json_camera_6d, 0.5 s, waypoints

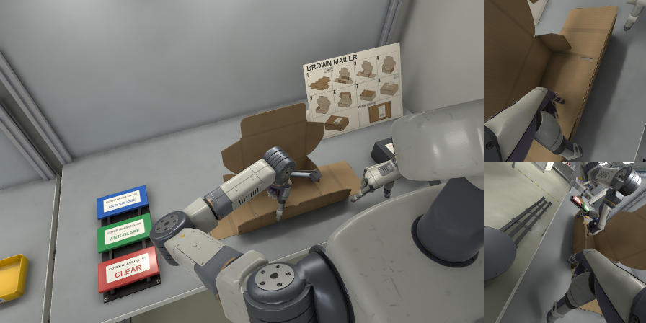R 419 117 1000, -3 68 73, -99 10 -13, 72, tips 15 -13 123, 15 105 124, 7 43 74, -10 40 66, -21 39 60. L 125 150 981, -6 92 38, -25 35 -90, 63, tips 16 8 123, 15 -98 126, 6 -43 75, -10 -40 66, -21 -38 60. Base. Camera 868, -5 -68 -74
{"right": {"position": [0.419, 0.117, 1.000], "rotation": [0.164, 0.722, -0.672, -0.986, 0.100, -0.134], "gripper": 0.072, "thumb": [0.015, -0.013, 0.123], "index": [0.015, 0.105, 0.124], "middle": [0.007, 0.043, 0.074], "ring": [-0.010, 0.040, 0.066], "little": [-0.021, 0.039, 0.060]}, "left": {"position": [0.125, 0.150, 0.981], "rotation": [0.966, 0.153, -0.209, -0.251, 0.354, -0.901], "gripper": 0.063, "thumb": [0.016, 0.008, 0.123], "index": [0.015, -0.098, 0.126], "middle": [0.006, -0.043, 0.075], "ring": [-0.010, -0.040, 0.066], "little": [-0.021, -0.038, 0.060]}, "base": [0.000, 0.000, 0.000]}

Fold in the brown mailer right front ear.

{"right": {"position": [0.346, 0.082, 1.041], "rotation": [0.164, 0.718, -0.677, -0.986, 0.097, -0.136], "gripper": 0.072, "thumb": [0.015, -0.012, 0.123], "index": [0.015, 0.105, 0.124], "middle": [0.006, 0.044, 0.075], "ring": [-0.010, 0.040, 0.066], "little": [-0.021, 0.039, 0.059]}, "left": {"position": [0.123, 0.163, 0.986], "rotation": [0.965, 0.155, -0.212, -0.250, 0.301, -0.920], "gripper": 0.059, "thumb": [0.016, 0.007, 0.123], "index": [0.017, -0.091, 0.127], "middle": [0.006, -0.043, 0.075], "ring": [-0.010, -0.041, 0.066], "little": [-0.021, -0.039, 0.060]}, "base": [0.000, 0.000, 0.000]}
